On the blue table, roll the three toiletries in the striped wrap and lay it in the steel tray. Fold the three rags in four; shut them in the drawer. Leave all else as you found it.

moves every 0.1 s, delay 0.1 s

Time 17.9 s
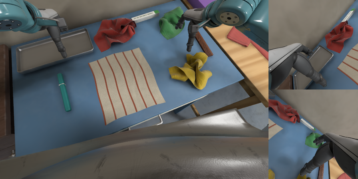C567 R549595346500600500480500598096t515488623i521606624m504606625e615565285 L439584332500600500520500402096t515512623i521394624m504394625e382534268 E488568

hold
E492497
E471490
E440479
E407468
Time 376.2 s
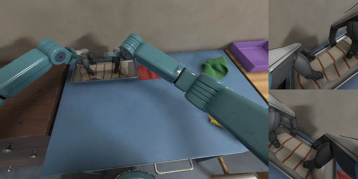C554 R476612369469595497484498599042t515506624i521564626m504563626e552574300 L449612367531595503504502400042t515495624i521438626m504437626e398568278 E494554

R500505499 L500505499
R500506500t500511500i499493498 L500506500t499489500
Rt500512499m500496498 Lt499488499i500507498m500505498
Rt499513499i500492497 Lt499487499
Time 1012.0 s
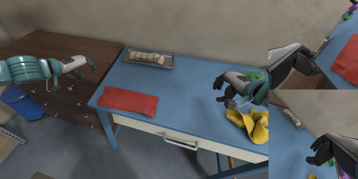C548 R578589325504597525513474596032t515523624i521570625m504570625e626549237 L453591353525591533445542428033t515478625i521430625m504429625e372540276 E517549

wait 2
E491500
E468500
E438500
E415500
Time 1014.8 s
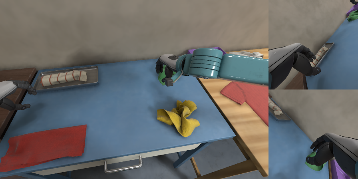C548 R529589350492597524470475592032t515523624i521570625m504570625e610549291 L405591320508591541482541411033t515478625i521430625m504429625e365540215 E491549

hold
hold
hold
hold
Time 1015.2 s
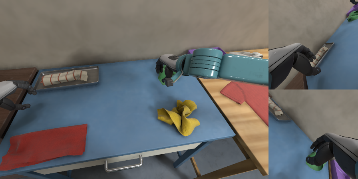C548 R529589350492597524470474592032t515523624i521570625m504570625e611549292 L405591320508591541482542411033t515478625i521430625m504429625e365540216 E491549

R502503504499503500500t500501500
R504507508498507500500m500499500
R506511513497512500500
R509513517496515500500
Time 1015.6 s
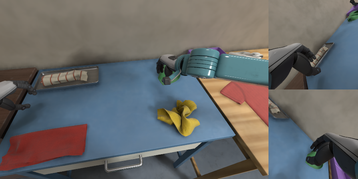C548 R531591352494597523476476594031t516524624i521570625m504570625e610550292 L405591321508591541482542411033t515478625i521430625m504429625e365540216 E491549

R509514519495516500500
R510514518495517500500
R510514518496517499500
R509515519496516499500
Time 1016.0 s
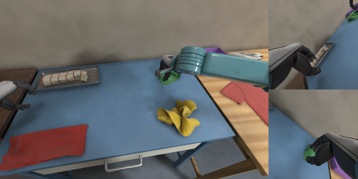C548 R535597359498599517500483599031t516524624i521570625m504570625e604553296 L405591321508591541482542411033t515478625i521430625m504429625e365540216 E491549

R509515519496516500500
R509515518496516500500e483503510
R509516517496515500500
R508518516496514500500
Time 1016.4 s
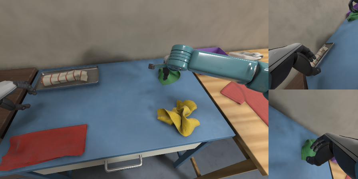C548 R539604367502599510523490597030t516524624i521570625m504570625e597555300 L405591320508591541482542411033t515478625i521430625m504429625e365540216 E491549

R507521514496513501500
R506522512496512501500
R504521509497508501500
R502517505
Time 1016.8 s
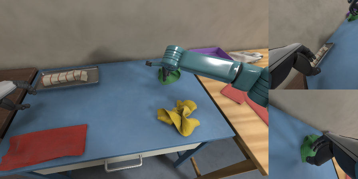C548 R542613372502600503540496591030t516524624i521570625m504570625e590558303 L405591320508591541482542411033t515478625i521430625m504429625e365540216 E491549

R501512502500501500500
R500509500
hold
R500501500
